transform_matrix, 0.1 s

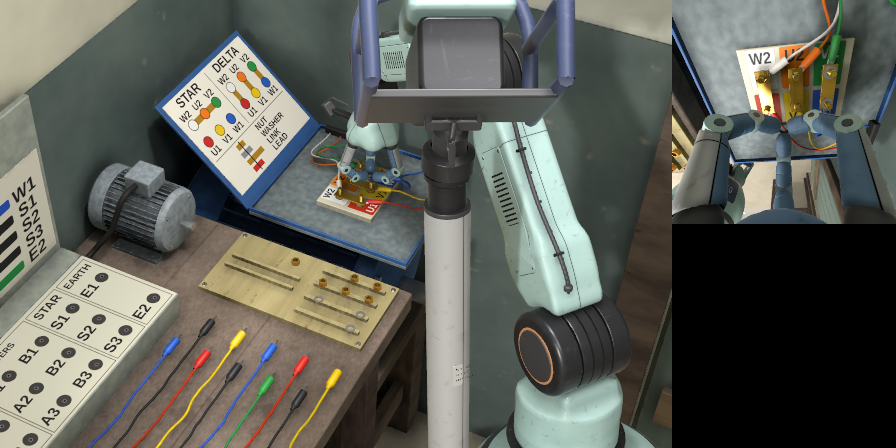R 541 43 61, 1 1 -100, 11 -99 -1, 10, tips 0 -13 132, 11 6 133, -12 7 132. Base. Camera -847 685 1344, 68 -28 -67, -37 -93 2
matrix: 0.994 0.109 0.009 0.541 0.109 -0.994 0.013 0.043 0.010 -0.012 -1.000 0.061; gripper: 0.010; thumb: 0.000 -0.013 0.132; index: 0.011 0.006 0.133; middle: -0.012 0.007 0.132
base: 0.000 0.000 0.000

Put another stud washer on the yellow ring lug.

matrix: 0.994 0.108 0.016 0.555 0.108 -0.994 0.010 0.033 0.017 -0.008 -1.000 0.050; gripper: 0.000; thumb: 0.000 -0.009 0.130; index: 0.007 0.004 0.130; middle: -0.008 0.005 0.129
